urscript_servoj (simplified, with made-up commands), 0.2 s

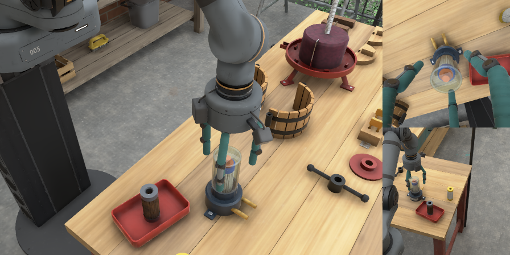R joints -7 -1 47 98 -10 40 156, 610 74 883, 0 0 -100, 36 -93 0, 100. Torso joints 803. Base. Camera 863 -373 1465, -45 58 -68, 79 61 0
servoj([-0.1244, -0.0128, 0.8269, 1.7063, -0.1802, 0.7035, 2.7295])
rq_move(56)
set_torso([0.803])
set_base([0.000, 0.000, 0.0000])

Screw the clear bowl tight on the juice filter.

servoj([-0.1241, -0.0132, 0.7950, 1.7074, -0.1903, 0.7390, 2.7193])
